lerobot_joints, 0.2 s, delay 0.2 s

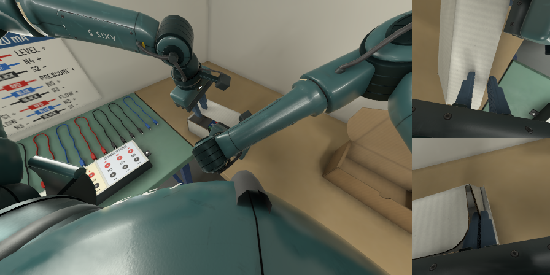R joints 105 -5 -119 117 -125 106 149, 418 -22 115, 81 -33 -49, -40 -92 -4, 2. L joints 121 40 -113 121 -87 66 -33, 427 115 176, 29 -12 -95, -88 36 -32, 22. Torso joints 399. Base. Head 14 52. Camera 102 18 460, 60 15 -78, 24 -97 0
{"right_j1.pos": 105.0, "right_j2.pos": -5.3, "right_j3.pos": -119.5, "right_j4.pos": 116.8, "right_j5.pos": -125.4, "right_j6.pos": 106.5, "right_j7.pos": 149.1, "right_grip.pos": 2, "left_j1.pos": 120.8, "left_j2.pos": 40.5, "left_j3.pos": -112.9, "left_j4.pos": 121.3, "left_j5.pos": -86.8, "left_j6.pos": 66.2, "left_j7.pos": -33.0, "left_grip.pos": 20, "t1.pos": 399.0, "forward.pos": 0.0, "left.pos": 0.0, "turn_left.pos": 0.0, "pan.pos": 13.9, "tilt.pos": 51.6}

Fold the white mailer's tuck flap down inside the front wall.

{"right_j1.pos": 105.0, "right_j2.pos": -5.1, "right_j3.pos": -119.2, "right_j4.pos": 116.8, "right_j5.pos": -125.2, "right_j6.pos": 106.6, "right_j7.pos": 149.2, "right_grip.pos": 3, "left_j1.pos": 121.1, "left_j2.pos": 37.9, "left_j3.pos": -110.8, "left_j4.pos": 114.8, "left_j5.pos": -78.2, "left_j6.pos": 71.4, "left_j7.pos": -39.1, "left_grip.pos": 20, "t1.pos": 398.8, "forward.pos": -0.1, "left.pos": -0.1, "turn_left.pos": 0.0, "pan.pos": 13.9, "tilt.pos": 51.6}
